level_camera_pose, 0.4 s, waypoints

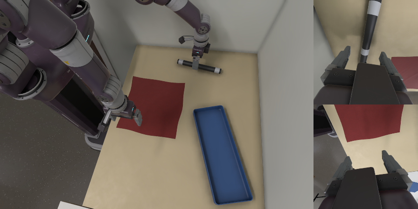R -185 642 280, -1 100 0, 97 1 -23, 94. L 137 768 654, 0 100 -1, -37 -1 -93, 90. Base. Camera 826, -9 88 46, 99 11 0
R454661320499600500597501477094 L534692414500600499463499407090 B500500500

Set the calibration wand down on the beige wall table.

R454660320499600500597501476094 L534694414500600499463499407056
